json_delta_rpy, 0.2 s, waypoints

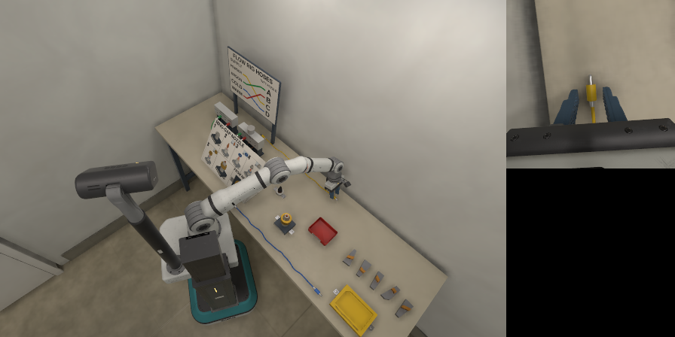R 115 -740 883, -27 -14 -95, -45 89 0, 35. Base. Camera -489 -99 2195, 55 -15 -82, -25 -97 1

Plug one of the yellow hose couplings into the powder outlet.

{"arm": {"position": {"x": -1.7, "y": 1.4, "z": -13.2}}, "base": {"forward": 0.3, "left": 0.0, "turn_left": 0.0}}
